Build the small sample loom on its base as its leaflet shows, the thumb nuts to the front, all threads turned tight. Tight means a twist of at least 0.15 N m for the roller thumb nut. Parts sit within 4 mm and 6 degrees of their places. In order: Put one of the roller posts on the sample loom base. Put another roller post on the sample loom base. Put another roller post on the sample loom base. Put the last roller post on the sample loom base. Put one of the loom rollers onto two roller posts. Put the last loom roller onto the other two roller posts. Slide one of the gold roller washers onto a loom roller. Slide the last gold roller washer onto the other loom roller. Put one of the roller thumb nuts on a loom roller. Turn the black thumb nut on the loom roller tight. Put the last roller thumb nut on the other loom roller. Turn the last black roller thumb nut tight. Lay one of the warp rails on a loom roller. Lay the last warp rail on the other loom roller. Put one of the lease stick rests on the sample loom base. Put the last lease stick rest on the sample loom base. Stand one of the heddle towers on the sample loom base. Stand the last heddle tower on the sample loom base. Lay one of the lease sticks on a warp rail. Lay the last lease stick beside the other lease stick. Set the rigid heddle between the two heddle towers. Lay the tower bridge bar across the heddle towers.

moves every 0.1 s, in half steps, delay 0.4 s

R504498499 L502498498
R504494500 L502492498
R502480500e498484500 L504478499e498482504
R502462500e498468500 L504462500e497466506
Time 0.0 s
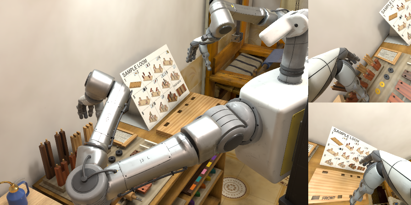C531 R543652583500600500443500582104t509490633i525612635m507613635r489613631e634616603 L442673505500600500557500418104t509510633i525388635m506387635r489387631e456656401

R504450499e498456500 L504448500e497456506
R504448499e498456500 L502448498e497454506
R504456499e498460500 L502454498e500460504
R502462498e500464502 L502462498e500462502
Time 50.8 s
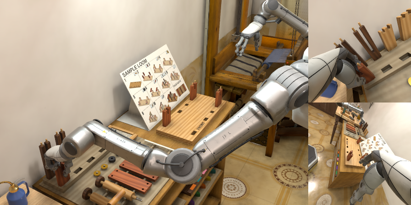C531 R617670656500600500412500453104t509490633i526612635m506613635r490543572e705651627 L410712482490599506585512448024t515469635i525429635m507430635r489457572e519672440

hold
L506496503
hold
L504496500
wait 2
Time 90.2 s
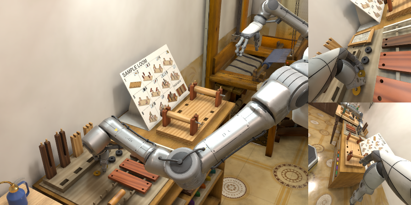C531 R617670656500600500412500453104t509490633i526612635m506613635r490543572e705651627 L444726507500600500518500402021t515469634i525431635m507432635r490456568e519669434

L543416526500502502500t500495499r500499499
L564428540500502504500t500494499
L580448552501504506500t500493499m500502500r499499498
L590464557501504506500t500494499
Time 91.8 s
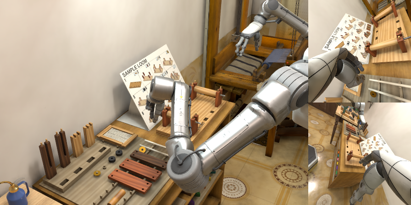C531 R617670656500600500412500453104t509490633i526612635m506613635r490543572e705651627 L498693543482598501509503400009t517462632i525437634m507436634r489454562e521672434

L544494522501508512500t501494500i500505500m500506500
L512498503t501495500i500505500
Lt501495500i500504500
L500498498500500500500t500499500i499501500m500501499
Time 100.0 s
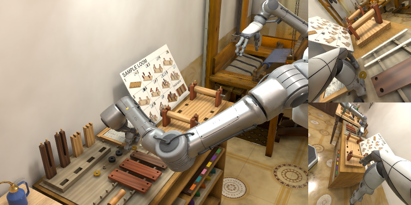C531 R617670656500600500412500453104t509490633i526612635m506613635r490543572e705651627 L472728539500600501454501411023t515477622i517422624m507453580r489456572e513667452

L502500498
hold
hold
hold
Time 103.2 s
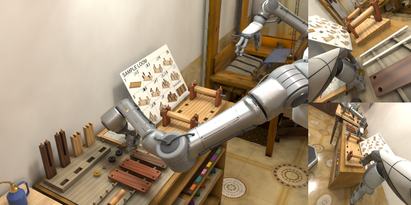C531 R617670656500600500412500453104t509490633i526612635m506613635r490543572e705651627 L472730539500600501454501411008t517467623i518432624m507453573r489455565e513668453

L502478498
L502478500
L502478500
L502476500
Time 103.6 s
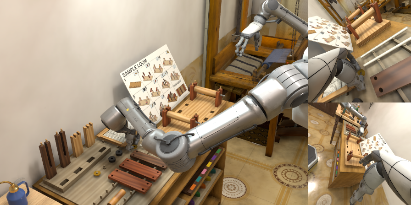C531 R617670656500600499412500453104t509490633i526612635m506613635r490543572e705651627 L472728539500600501454501411008t517467623i518432624m507453573r489455565e513668452

L502474498
L502470498
L502476498
hold
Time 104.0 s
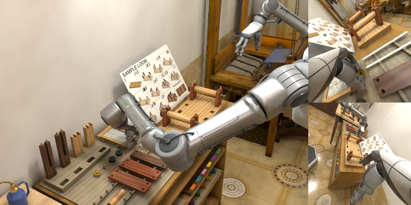C531 R617670656500600499412500453104t509490633i526612635m506613635r490543572e705651627 L472723539500600500454500411008t517467623i518432624m507453573r489455565e512666451

hold
hold
L515470508
L531442514500500502500
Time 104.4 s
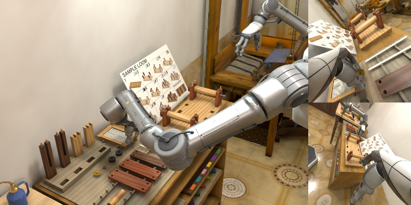C531 R617670656500600500412500453104t509490633i526612635m506613635r490543572e705651627 L472719539500600501454500411008t517467623i518432624m507453573r489455565e511664450

L552426521501502506500
L573428527503502508500
L589436531505502511500
L597444532506504513500t500495499i501505498
L601450531506504515500m500499499
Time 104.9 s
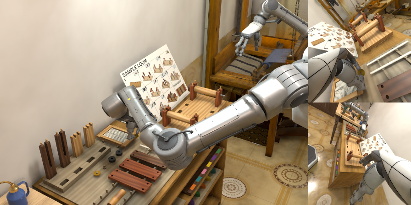C531 R617670656500600499412500453104t509490633i526612635m506613635r490543572e705651627 L476712541499600500454500411008t517467623i518432624m507453573r489455565e511661447

L603454531506504515500t500494498i501506497m500499498r500500499
L603458533508506517500t500494498r500499498
L604464535509506521500t500494498m500500498
L604476535511506528500t500495498i501505498
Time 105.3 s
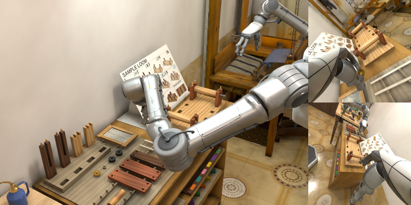C531 R617670656500600499412500453104t509490633i526612635m506613635r490543572e705651627 L494698548489599504452498412008t517467623i518432624m507453573r489455565e511660443

L601486533512508532500t500496499i501504499m501500500
L591498529514508534500t500496499m500500502r500501501
L581506528514508534500t500496499r500501502
L575508527514508536500t500496499
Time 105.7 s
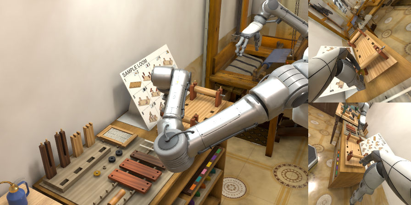C531 R617670656500600499412500453104t509490633i526612635m506613635r490543572e705651627 L515690556474596510449495414009t517467623i518432624m507452571r489454563e512663448

L573510527514510536500
L573512525512510536500i500504498
L573512525512508536500i500505498
L571512525514508536500t500495498
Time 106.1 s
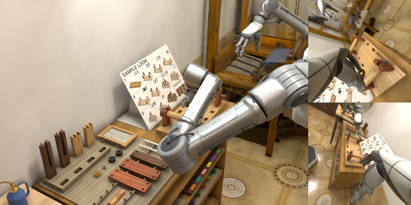C531 R617670656500600499412500453104t509490633i526612635m506613635r490543572e705651627 L533690563452586520446490416008t517467623i518432624m507452572r489455564e516674457

L571512527514508536500t500495498m500500499r500500499
L569512527514508536500i501506498m500500498r500499498
L571514529514508536500t500494498
L572520535514508536500t500495498
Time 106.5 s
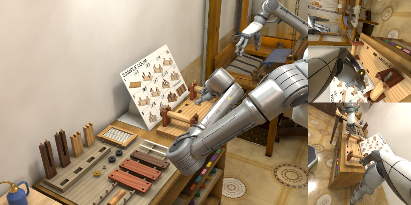C531 R617670656500600499412500453104t509490633i526612635m506613635r490543572e705651627 L548692569434568531445483418008t517467623i518432624m507452573r489455565e525686469

L571524545516508534500
L571530559516508532500t500496499i501505498
L568538571516508530500t500496499i501504498m500500501r500501501
L563544580517506528500t500496499e546512564
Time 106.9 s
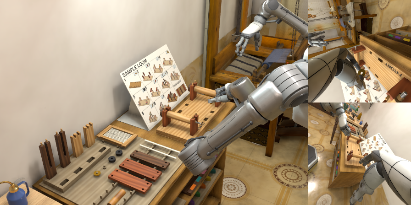C531 R617670656500600499412500453104t509490633i526612635m506613635r490543572e705651627 L562694576421545541446476420008t517466622i518432624m507452571r489454563e536695480

L556546584515506524500t500495499i501505498e542504566
L550544583516508520500e540500565
L542540580514508518500t500494499m500500499r500499499e537496559
L512528562509506511500t500494498e519492543
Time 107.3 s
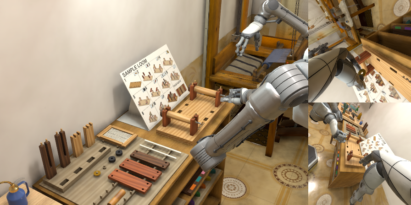C531 R617670656500600500412500453104t509490633i526612635m506613635r490543572e705651627 L577701590415520548448473419008t517467622i518433624m507452571r489455563e548700492

L485514540503504504500t500494498m500500498e497486524
L478504517t500495498r500500499
hold
Lt500496499i500504498m500500501
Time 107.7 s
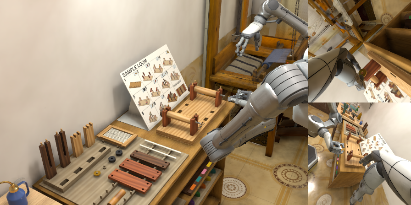C531 R617670657500600499412500453104t509490633i526612635m506613635r490543572e705651627 L587709608415501552449473418008t517466623i518433624m507452571r489455563e556700505

Lt500497499m500500502r500500501
Lt500497499m500500503r500501502
Lr500501503
L496498498
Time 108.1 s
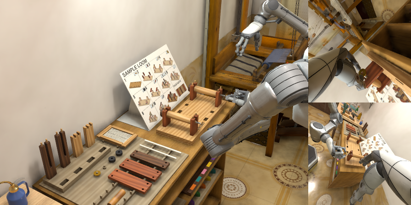C531 R617670656500600499412500453104t509490633i526612635m506613635r490543572e705651627 L585710612415500553449473418008t517466623i518432624m507452570r489454562e555699505

L497498496
hold
hold
hold
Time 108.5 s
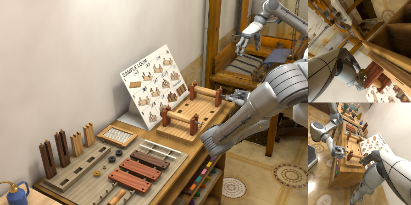C531 R617670656500600499412500453104t509490633i526612635m506613635r490543572e705651627 L585710612415500553448473419008t517467623i518433624m507452572r489455564e554699505

L502496498497496494500
L504492499493496489500
L502492500493496489500
L498494502495496491500
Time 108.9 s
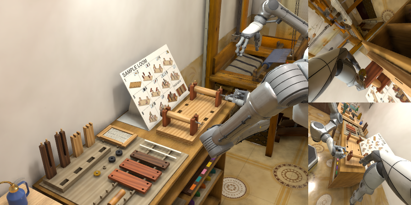C531 R617670656500600499412500453104t509490633i526612635m506613635r490543572e705651627 L584710612415500553448474419008t517467623i518433624m507452572r489455565e554699505

L496496500
hold
hold
hold
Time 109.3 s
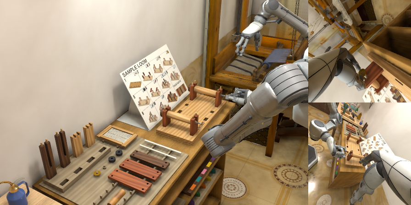C531 R617670656500600499412500453104t509490633i526612635m506613635r490543572e705651627 L585709612414508551449474418008t517467623i518433624m507452572r489455565e556699506

L498498500500500498500
L494496501
L492496503
L490498503
L487498504
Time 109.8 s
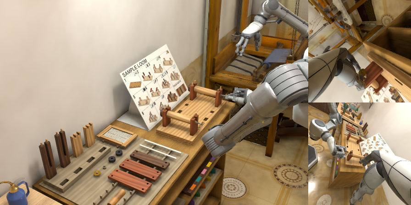C531 R617670656500600499412500453104t509490633i526612635m506613635r490543572e705651627 L584709612414510550449474418008t517467623i518433624m507452572r489455565e556699506

L487498504
L487498504500502500500
L489498505
hold
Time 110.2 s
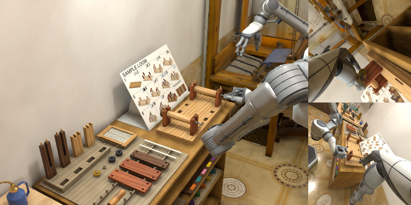C531 R617670656500600499412500453104t509490633i526612635m506613635r490543572e705651627 L582709614414510550449474418008t517467623i518433624m507452573r489455565e555699506

hold
hold
hold
Lt500497499i500502499m500500501
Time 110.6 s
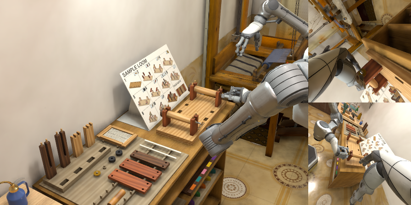C531 R617670656500600499412500453104t509490633i526612635m506613635r490543572e705651627 L580709615415510551448474418008t517467623i518433624m507452573r489455565e554698506

Lt500499500i500501500
Lt500501500i500499500m500500499
Lm500500499
Lt500502500i500498500m500500501r500500501
L500498496t499504500i499495500m500500504r500501503
L511498489t499507500i499492500m500501506r500501504
L524498483t499510500i499490500m500500505r500501504
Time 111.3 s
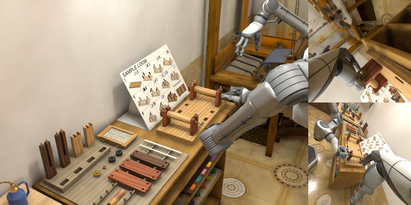C531 R617670656500600499412500453104t509490633i526612635m506613635r490543572e705651627 L580709615415510551448474419008t517467623i518432624m507452573r489455565e554698506

L531498480i499493500m500500504r500500503
L533498478e516508502
L531498478r500500501e514506504
L527498481
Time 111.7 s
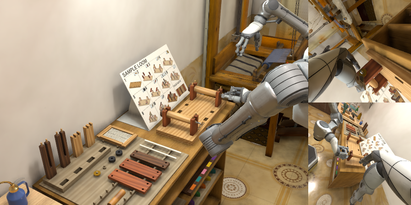C531 R617670656500600499412500453104t509490633i526612635m506613635r490543572e705651627 L581709614415510551448474419014t516470623i518428624m507453576r489456568e554698506

hold
L505500495r500500501
hold
hold
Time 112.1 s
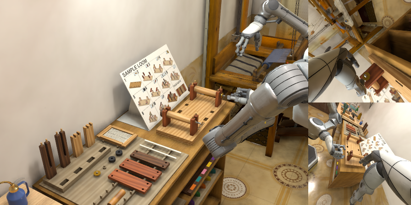C531 R617670656500600499412500453104t509490633i526612635m506613635r490543572e705651627 L588709610415510551448474419025t515478623i517421624m507453580r489456571e558701505

hold
Lt499502503i500496504m500500505
Lt497510509i502485511m499495524
Lt495523511i506475511m498472546
Lt495526508i506477507m498446549
Lt496522502i506484501m498447531
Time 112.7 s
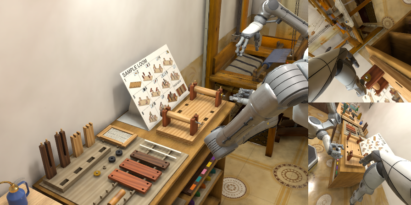C531 R617670656500600499412500453104t509490633i526612635m506613635r490543572e705651627 L590709609415510551448474419025t515478623i517421624m507453580r489456572e558701505

Li504493500m503460510
Li503496499m502481500
hold
L499496496500498498500t500497501i501500500m501502500
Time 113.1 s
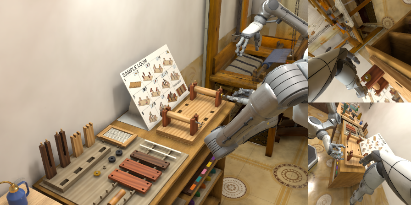C531 R617670656500600499412500453104t509490633i526612635m506613635r490543572e705651627 L590709609415510551448474418081t510502635i522393636m504417632r489456572e558701505

L488486480499494488500t501494501i500503500m500508500
L474474465499488476500t502490501i500506500m500511500
L462464449498482464500t502489500i500508499m500511500
L455460440497478457500t501491500m500511500
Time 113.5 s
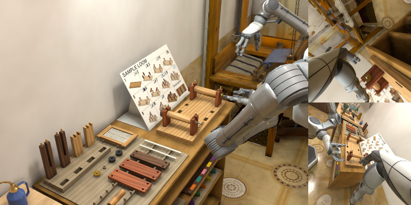C531 R617670656500600499412500453104t509490633i526612635m506613635r490543572e705651627 L590709609415510551448474418104t509510633i525390636m506388635r489456572e559701505

L447458437496478453500t501492500i500505499m500511500e495512459
L441456436496476453500t501491500i500507500m500511500e493510463
L433458437498476453500t502491500i500509500m500511500e493508463
L425462438496476453500t501491500i500511500m500511500
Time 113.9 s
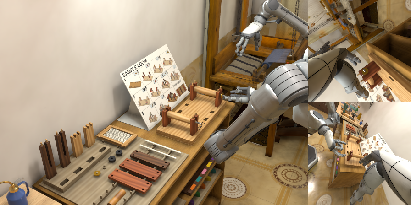C531 R617670656500600499412500453104t509490633i526612635m506613635r490543572e705651627 L584704601414529542452483414082t511498634i525399636m507401636r489456572e558704497

L415464441496476455500t501491500i500511500m500511500
L406468442496476455500t502491500i500511500m500505500
L400472445496478455500t502491500i500511500m500505500
L396474447495480457500t500500499i500501500
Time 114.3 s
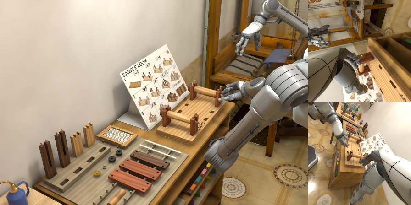C531 R617670656500600499412499453104t509490633i526612635m506613635r490543572e705651627 L573698589422555530461494408064t512489634i525406636m507413636r489456572e556705491

L393478450493480459500t500495499i500502500m500505499r500500497
L393480452495482461500t500499500i500502500m500501500r501500500
L393482450496484463500t501497501i500505500
L394486446496484467500t500501500i500501500m500499500r500500501
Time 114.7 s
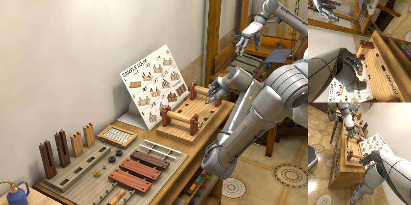C531 R617670656500600499412500453104t509490633i526612635m506613635r490543572e705651627 L552692576445582515477503403039t514477634i525421636m507423636r489456572e551705481

L396492443496486471500t500495499i500502499m500502499r500500499
L400498441497488475500t500498500i500501500m500499500r499500500
L403502438496490481500e474484463
L405506436498494488500r500500501e479484461
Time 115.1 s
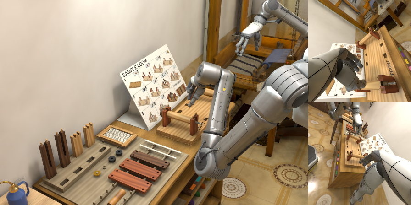C531 R617670656500600499412500453104t509490633i526612635m506613635r490543572e705651627 L533689566466594508488504401036t514476634i525423636m507426635r490457571e545702476

L410512432499496492500e481484455
L412514431499496494500e482484451
L412514431499496496500e481482455
L412516429499496496500e483480462
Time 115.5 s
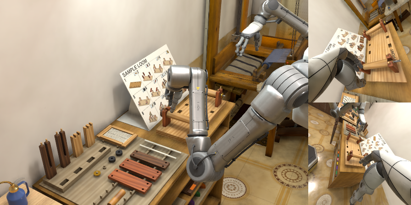C531 R617670656500600499412500453104t509490633i526612635m506613635r490543572e705651627 L510689552486599502498502400033t515474634i525424635m507425635r489457571e538697466

L412516431499496496500e480478465
L412516431499498496500e478474469
L414514431499498496500e475472473
L414514431499496496500e474470479
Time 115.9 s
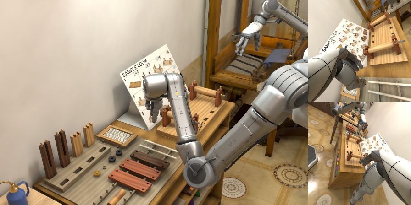C531 R617670656500600499412500453104t509490633i526612635m506613635r490543572e705651627 L491693538491600501500502400033t515474634i525424636m507424635r489457571e534694456

L414514431499496496500e472468482
L414516431500498496500e469464488
L416524433500498496500e471464492
L417534435498498498500e472466497
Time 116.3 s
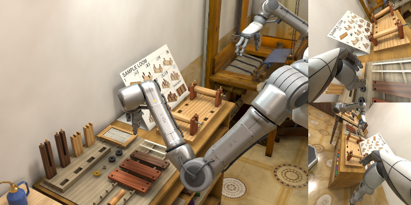C531 R617670656500600499412500453104t509490633i526612635m506613635r490543572e705651627 L474696525495600501502501400033t515474634i525424636m507424635r489457571e531690451

L423548438498498500500
L430556445498498500500
L447556457
L463546471
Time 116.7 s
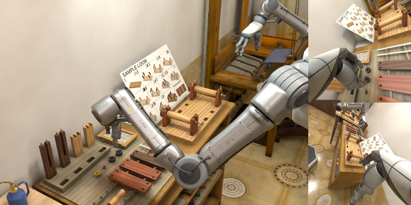C531 R617670656500600500412500453104t509490633i526612635m506613635r490543572e705651627 L453701509500600501504501400033t515474634i525424636m507424635r489457571e523681447

L484526484
hold
hold
L502498500
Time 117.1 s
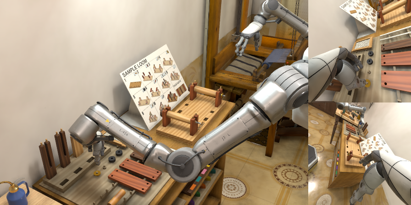C531 R617670656500600500412500453104t509490633i526612635m506613635r490543572e705651627 L440713498502600501504500400033t515474634i525424636m507424635r489457571e518675449

L502498500
hold
hold
L504496500
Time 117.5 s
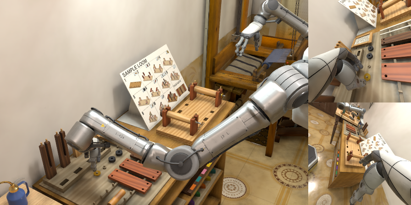C531 R617670656500600500412500453104t509490633i526612635m506613635r490543572e705651627 L438715497500600500505500400033t515474634i525424636m507424635r489457571e518675449

L506496503
hold
hold
hold
L502514498
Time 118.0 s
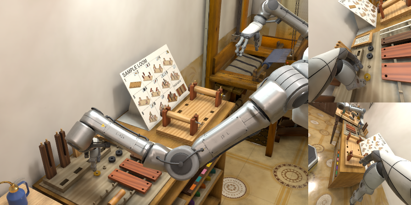C531 R617670656500600500412500453104t509490633i526612635m506613635r490543572e705651627 L438715497500600500505500400033t515474634i525424636m507424635r489457571e519675449

L502530498
L502538498
L502538498
L502532500
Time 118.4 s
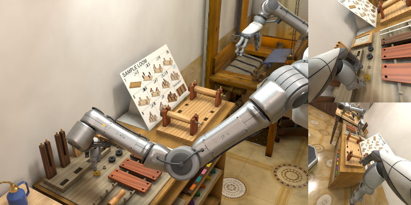C531 R617670656500600500412500453104t509490633i526612635m506613635r490543572e705651627 L438716497500600500505500400033t515474634i525424636m507424635r489457571e519676449

L504522500
L504510500502500502500
hold
L502496498
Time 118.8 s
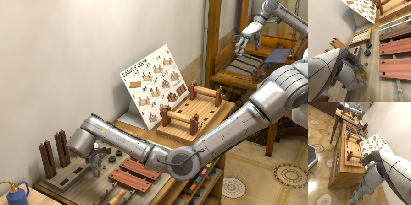C531 R617670656500600500412500453104t509490633i526612635m506613635r490543572e705651627 L438724497501600500505500400033t515474634i525424636m507424635r489457571e520677450

hold
hold
hold
Lt501496500i500504500m500504500
